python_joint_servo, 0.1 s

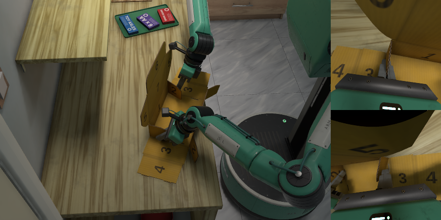R joints 88 21 -110 108 -122 65 -60, 553 -4 50, 37 12 -92, -33 -91 -25, 0. L joints 66 50 -91 107 37 -48 54, 641 201 18, 60 -23 -77, -36 -93 0, 2. Torso joints 603. Base. Camera 686 908 1048, -6 -63 -78, -100 8 0
right.servo_j([1.539, 0.369, -1.915, 1.889, -2.129, 1.140, -1.056])
right.gripper.move(0.000)
left.servo_j([1.150, 0.880, -1.582, 1.865, 0.652, -0.840, 0.940])
left.gripper.move(0.002)
torso.move(0.603)
base.move(0.000, 0.000, 0.000)

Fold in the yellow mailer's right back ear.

right.servo_j([1.542, 0.410, -1.911, 1.904, -2.088, 1.118, -1.100])
left.servo_j([1.102, 0.879, -1.582, 1.840, 0.574, -0.782, 0.973])
left.gripper.move(0.000)
torso.move(0.601)
